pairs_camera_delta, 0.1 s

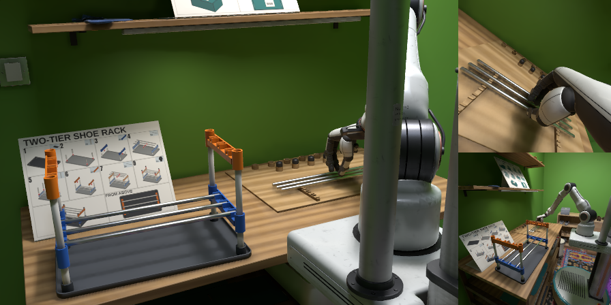R 373 56 1626, -3 90 44, -39 -41 82, 16, tips 21 48 176, 34 85 178, 9 85 178, -14 57 93, -30 55 84. Base. Camera 602, -4 -96 -29

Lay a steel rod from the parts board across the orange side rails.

position x=+0 y=+22 z=+9 rotation rx=-0.1 ry=-0.5 rz=-0.2 grip=+1 thumb thumb_x=+0 thumb_y=+0 thumb_z=+0 index index_x=+0 index_y=+0 index_z=-1 middle middle_x=+0 middle_y=+1 middle_z=+0 ring ring_x=+0 ring_y=+0 ring_z=+0 little little_x=+0 little_y=+1 little_z=+0 | base forward=+0 left=+0 turn_left=+0.0
